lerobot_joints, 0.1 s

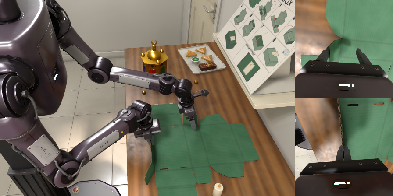R joints 8 2 -44 85 -2 -82 -43, 423 28 906, 17 0 -99, 99 -1 17, 3. L joints 28 0 -15 56 -9 -69 24, 627 131 913, 26 0 -97, 0 -100 0, 82. Torso joints 934. Base. Camera 382 -661 1796, 4 74 -67, 100 -8 -4
{"right_j1.pos": 7.9, "right_j2.pos": 2.1, "right_j3.pos": -44.5, "right_j4.pos": 84.9, "right_j5.pos": -2.0, "right_j6.pos": -82.0, "right_j7.pos": -42.9, "right_grip.pos": 2, "left_j1.pos": 27.9, "left_j2.pos": -0.1, "left_j3.pos": -15.2, "left_j4.pos": 56.3, "left_j5.pos": -9.4, "left_j6.pos": -68.5, "left_j7.pos": 23.6, "left_grip.pos": 75, "t1.pos": 934.0, "forward.pos": 0.0, "left.pos": 0.0, "turn_left.pos": 0.0}

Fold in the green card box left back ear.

{"right_j1.pos": 7.9, "right_j2.pos": 2.4, "right_j3.pos": -44.7, "right_j4.pos": 84.7, "right_j5.pos": -2.0, "right_j6.pos": -81.4, "right_j7.pos": -42.9, "right_grip.pos": 0, "left_j1.pos": 28.1, "left_j2.pos": 0.3, "left_j3.pos": -14.0, "left_j4.pos": 56.2, "left_j5.pos": -10.2, "left_j6.pos": -68.6, "left_j7.pos": 23.0, "left_grip.pos": 72, "t1.pos": 933.8, "forward.pos": 0.0, "left.pos": 0.0, "turn_left.pos": 0.0}
